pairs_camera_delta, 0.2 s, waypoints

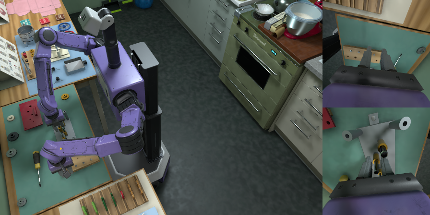R -568 113 1495, -1 61 79, 90 -35 28, 28. L -438 300 1241, 0 61 79, -90 35 -27, 29. Base. Camera 1309, 1 -61 -79

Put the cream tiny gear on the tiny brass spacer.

R: position x=+0 y=-24 z=-31 rotation rx=-0.1 ry=+0.0 rz=+0.0 | L: position x=+0 y=+0 z=+0 | base forward=+0 left=+0 turn_left=+0.0
